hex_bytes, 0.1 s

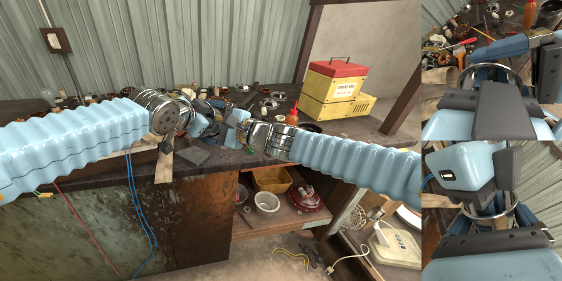R -18 244 452, -78 10 62, 24 -87 44, 87. L -7 254 469, 43 50 75, 65 41 -64, 20. Camera 416, 0 57 82, 100 0 0

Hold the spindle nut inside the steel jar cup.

8008008008008008002CA7FE8037F87F97FE93FE25
